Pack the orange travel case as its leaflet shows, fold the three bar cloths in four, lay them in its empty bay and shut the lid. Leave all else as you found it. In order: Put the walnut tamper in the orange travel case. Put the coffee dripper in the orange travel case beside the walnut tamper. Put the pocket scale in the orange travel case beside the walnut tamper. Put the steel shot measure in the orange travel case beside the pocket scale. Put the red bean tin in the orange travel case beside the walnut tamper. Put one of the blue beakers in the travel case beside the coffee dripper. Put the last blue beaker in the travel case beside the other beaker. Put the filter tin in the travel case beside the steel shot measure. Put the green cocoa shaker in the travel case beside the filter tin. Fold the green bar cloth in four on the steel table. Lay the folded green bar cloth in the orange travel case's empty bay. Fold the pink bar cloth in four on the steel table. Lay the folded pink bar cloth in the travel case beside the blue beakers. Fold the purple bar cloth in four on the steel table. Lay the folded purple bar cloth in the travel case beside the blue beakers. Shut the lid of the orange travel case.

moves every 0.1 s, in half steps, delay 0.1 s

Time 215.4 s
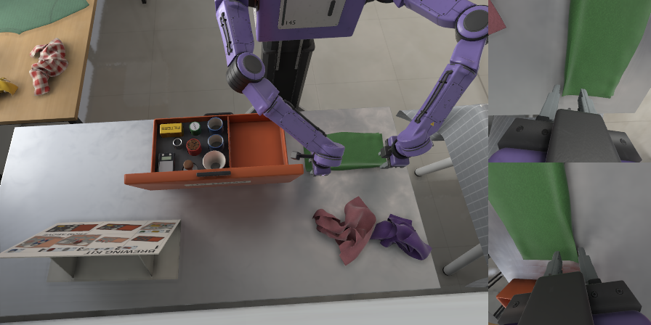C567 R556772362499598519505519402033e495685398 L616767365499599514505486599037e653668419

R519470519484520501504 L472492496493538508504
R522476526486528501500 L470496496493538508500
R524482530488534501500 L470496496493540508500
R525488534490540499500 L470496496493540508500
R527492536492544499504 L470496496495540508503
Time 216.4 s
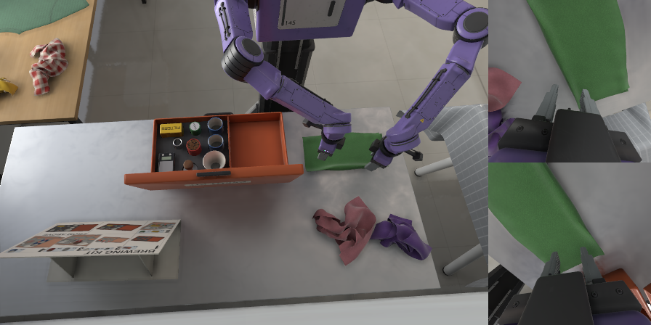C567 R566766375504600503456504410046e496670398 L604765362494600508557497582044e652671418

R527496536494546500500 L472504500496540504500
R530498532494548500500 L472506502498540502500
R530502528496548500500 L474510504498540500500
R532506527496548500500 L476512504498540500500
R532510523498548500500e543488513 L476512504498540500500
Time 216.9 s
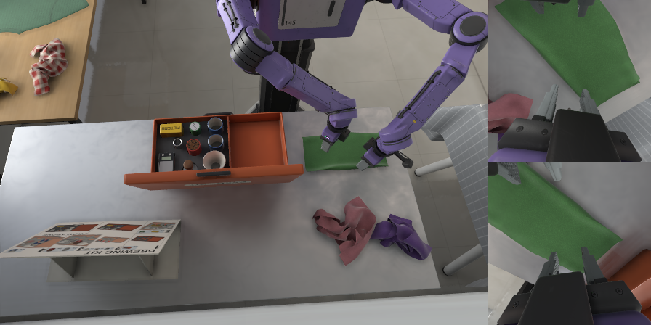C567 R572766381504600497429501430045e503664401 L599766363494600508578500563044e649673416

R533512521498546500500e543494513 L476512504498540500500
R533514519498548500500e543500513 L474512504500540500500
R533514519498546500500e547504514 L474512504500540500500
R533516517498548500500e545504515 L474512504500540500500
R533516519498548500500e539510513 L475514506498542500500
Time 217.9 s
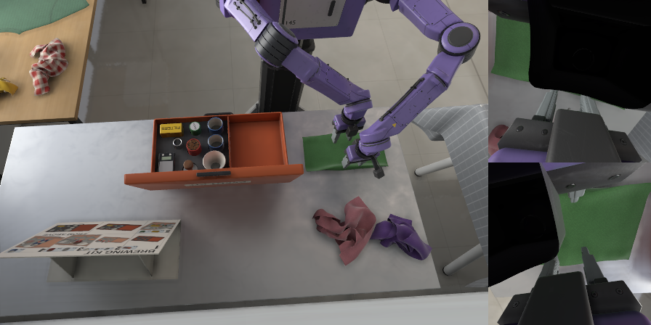C567 R585771389501600493401500486045e517668405 L589771364499600508599500513044e642677412

R510504505e502512500
L496500502500506500500
hold
hold
hold
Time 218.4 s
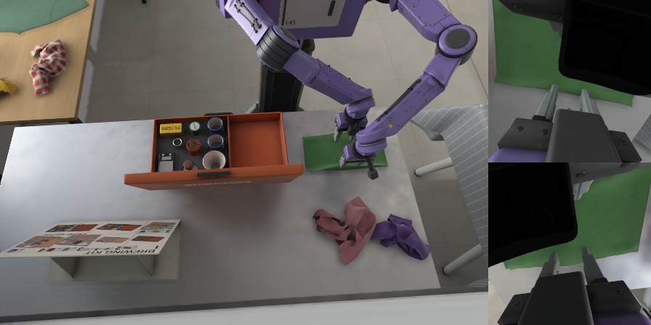C567 R586772390500600492400500494045e517670405 L588772364500600508600500506044e642678411

R500508500 L500508500
R500516500e494522496 L502516502
R500522502e496528496 L502524504
R500524500e494530496 L502524504
Re498520498 L500518504
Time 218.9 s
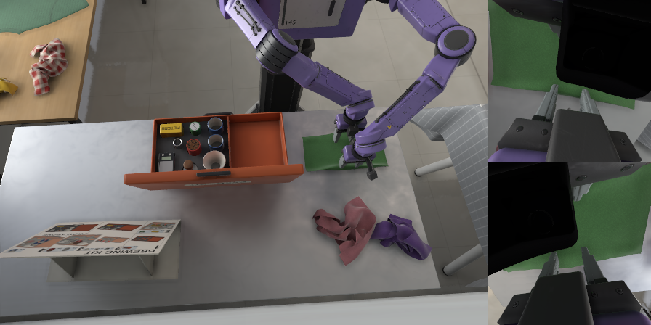C567 R586775390500600492400500494045e517673404 L588775365499600509600500506044e641679411

hold
hold
hold
R500500500 L500500500
R500504500 L500504500
R500506500 L500506500
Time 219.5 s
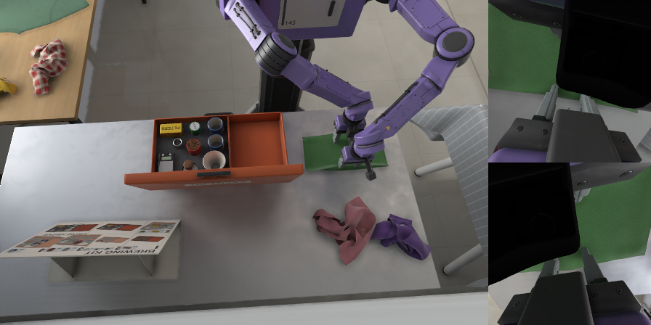C567 R586776390500600492400500494045e517675404 L588776365500600508600500506044e641680411

R500508500 L500508500
R500508500 L500508500
R500508500 L500510502
R500508500500500500495 L500510502500500500496
L500510502
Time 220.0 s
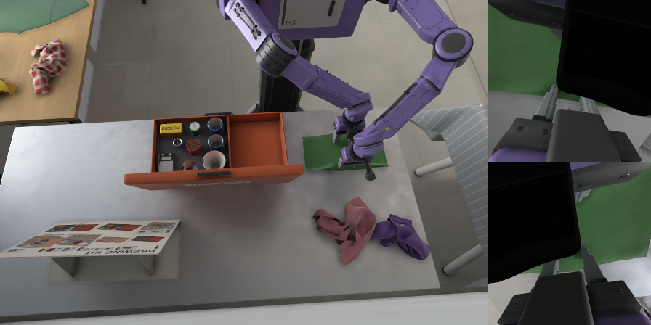C567 R586777390500600492400500494041e517676404 L588777365500600508600500506042e641681411

R500506500500500500497 L502510500
hold
L502508500
R500508500
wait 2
R500506500500500500503
hold
L502506500
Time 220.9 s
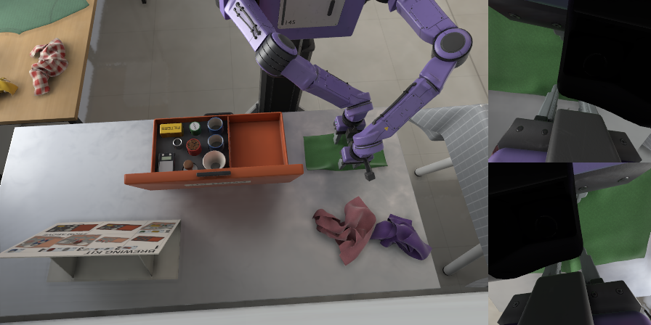C567 R586777390501600492400500494041e517676404 L588778365500600508600500506041e641681411

R500508500500500500497
hold
L502508500
R500506500
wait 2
R500508500502500500503
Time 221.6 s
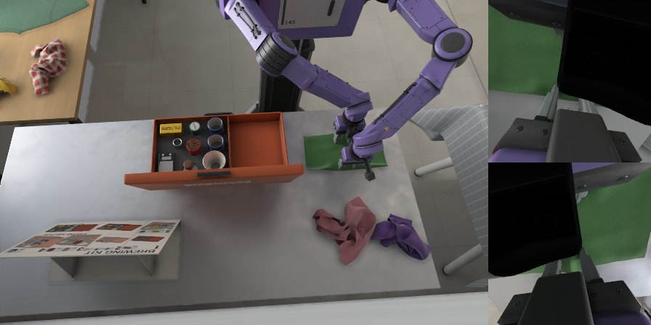C567 R586777390501600492400500494038e517676404 L588778365500600508600500506040e641681411

hold
hold
R500508500500500500497
hold
hold
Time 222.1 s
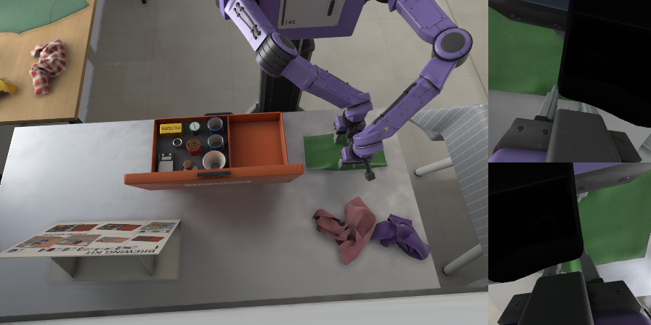C567 R586777390501600492400500494038e517676404 L588778365500600508600500506040e641681411

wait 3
R500506500500500500503
hold
R500508500
R500508498500500500497
hold
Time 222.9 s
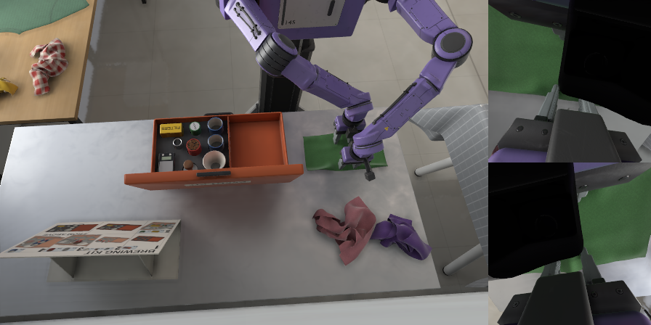C567 R586777390501600492400500494040e517676404 L588778365500600508600500506040e641681411

hold
hold
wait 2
R500508500500500500503
hold
hold
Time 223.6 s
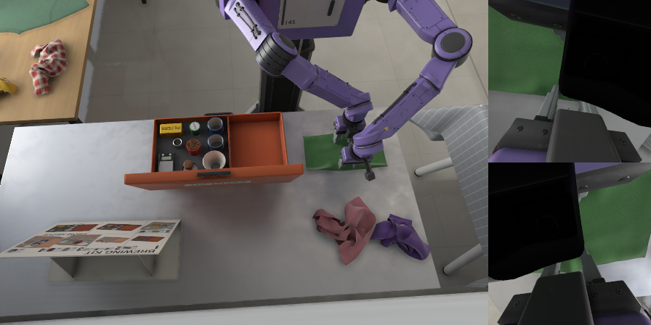C567 R586777390501600492400500494041e517676404 L588778365500600508600500506040e641681411

R498506500500500500497
hold
R500508498
hold
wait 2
R500508500500500500503
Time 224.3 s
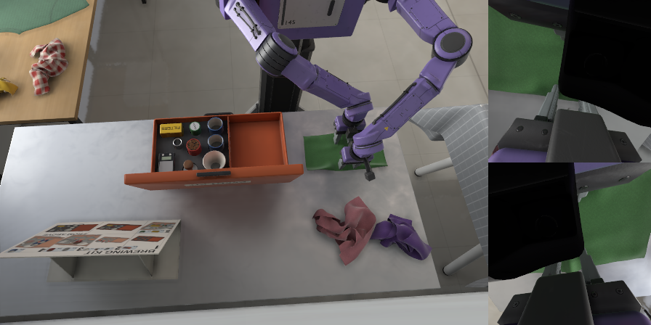C567 R586777390501600492400500494038e518676404 L588778365500600508600500506040e641681411

hold
R498508500500500500497
hold
hold
hold
R500508498500500500497 L502508500500500500495
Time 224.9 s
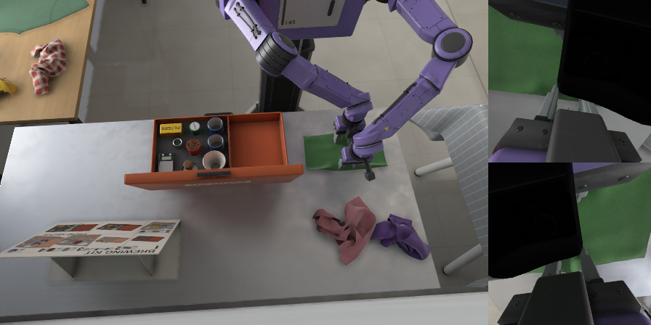C567 R586777390501600492400500494038e517675404 L588778365500600508600500506040e641681411

hold
L500508500500500500497
R500506500
R500508500500500500495 L500508500502500500497
hold
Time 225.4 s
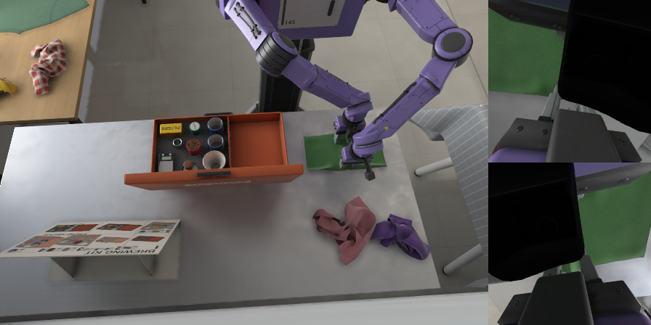C567 R586777390501600492400500494031e517675404 L588778365500600507600500506031e641681411

R500508500500500500494 L502508500502500500495
hold
R500506498500500500495 L502506500502500500494
L502508500
R500508498500500500494 L502508500502500500495
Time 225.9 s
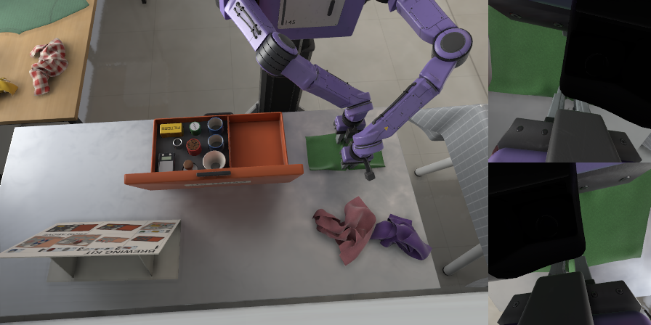C567 R586777390501600492400500494021e518675404 L588778365500600508600500506021e641681411

hold
R498508500500500500494 L500508500500500500494
hold
R498508500500500500497 L500508500500500500497
hold
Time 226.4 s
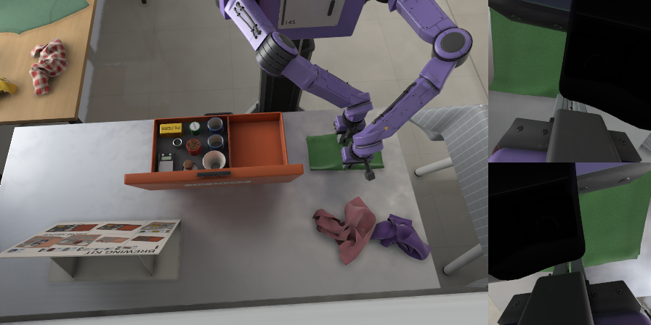C567 R586777390501600492400500494007e517675404 L588778365500600507600500506007e641681411

L502506500
hold
R500506500 L502508500
hold
R500508500
hold
hold
hold
hold
hold
hold
L502506500
hold
L502508500
R500506500
hold
hold
R500508500
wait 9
L502506500
hold
L502508500
R498506500
hold
hold
R500508500
L502506500502500500500
hold
L502508500
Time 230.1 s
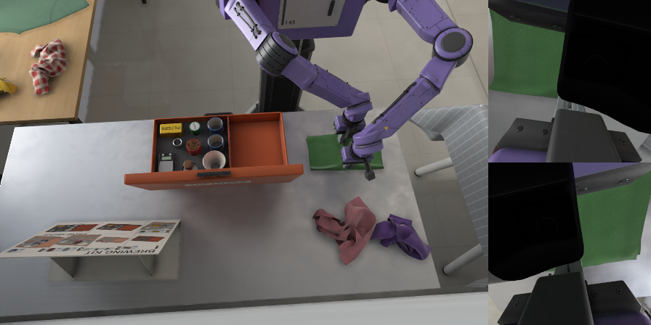C567 R586777390501600492400500494007e518675404 L588778365500600508600500506007e641681411

hold
hold
R500506500
hold
R500508500
hold
L502506500
hold
R500506500 L502508500
hold
hold
R500508500
hold
L502506500
hold
L502508500
R500506500
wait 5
R500506500500500500497 L502508500500500500497
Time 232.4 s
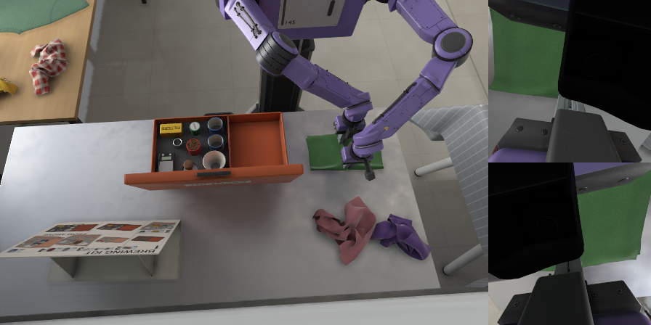C567 R586777390501600492400500494007e518675404 L588778365500600508600500506007e641680411

hold
R498506500502500500497 L502508500502500500497
L502508500502500500500
hold
R498506500500500502500
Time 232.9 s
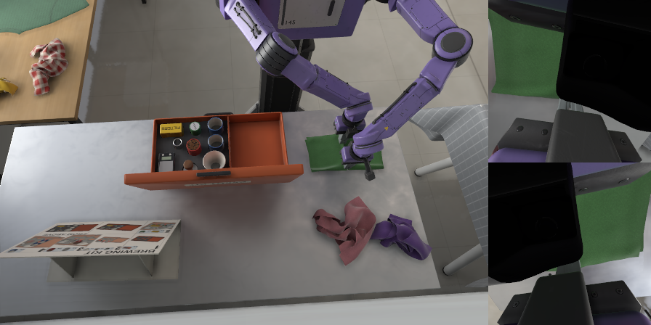C567 R587777390501600492400501494002e517675404 L588778365500600508600500506002e641680411

hold
hold
hold
R500500500 L502500500
R500492500e494500498 L502492498
R500478500e490494495 L502478498
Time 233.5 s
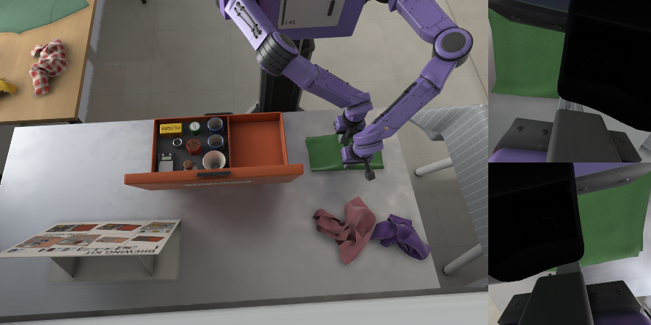C567 R586777390500600492400500494002e518675404 L588777365500600508600500506002e641680411

R498464498e488482495 L500464498
R498456500e490472497 L498454498
R498456500e490474497 L498454500
R500462502 L500458500
R500470500 L500468500
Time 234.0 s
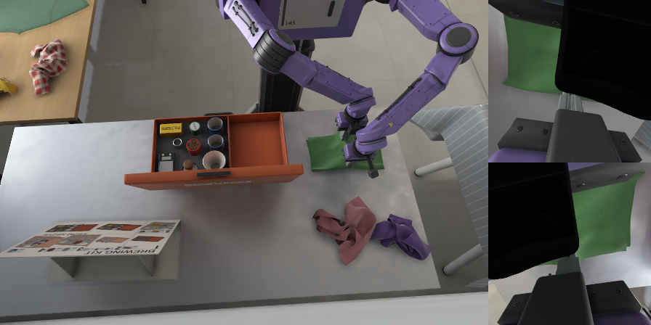C567 R586769390500600492400500494002e515671404 L588769365500600508600500506002e642676412

R500482500
hold
L500498500
R500500500
hold
hold
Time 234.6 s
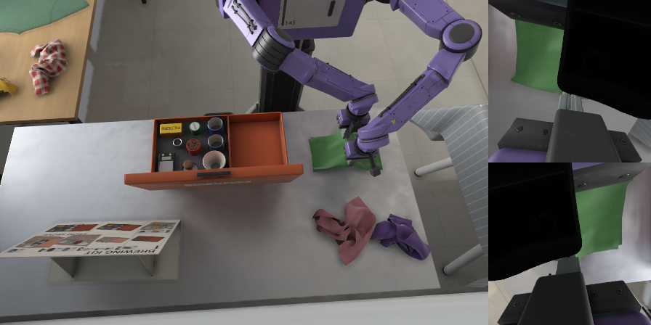C567 R586767390500600492400500494002e515669404 L588767365500600508600500506002e643674412

R500494500 L500492500
R500484502 L500484500
R500472502498500500500 L500470500502498500500
R500462502 L500460502
R498450502496500500500e488466501 L498448502
R498440504498498500500e482464501 L500438504502498500500
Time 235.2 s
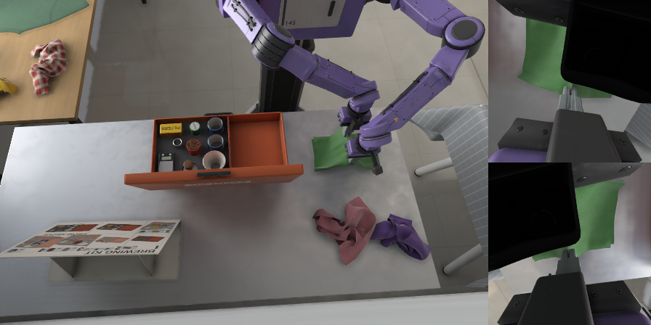C567 R586761390500600491400500494002e514665404 L588761365500600509600500507002e644671413

R496432504496496500500e480458502 L498432502504496500500
R494430504498494500500e480460502 L500430504504494500500
R492430503498492500500 L498430504504492500500
R492430503498490500500 L500430504502490500500
R492438503498490500500 L500436504502490500500e511472513
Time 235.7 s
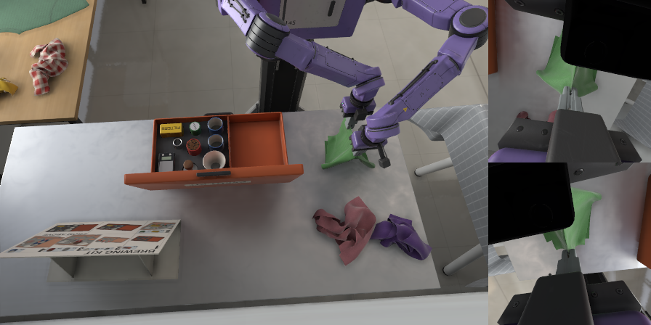C567 R585747390501599489401500490002e509656404 L588747366499599511599500511002e645664415

R492446503498490500500 L500444504502490500500
R494458502 L498458504
R496468502500494500500 L500468502502494500500
hold
R498490500
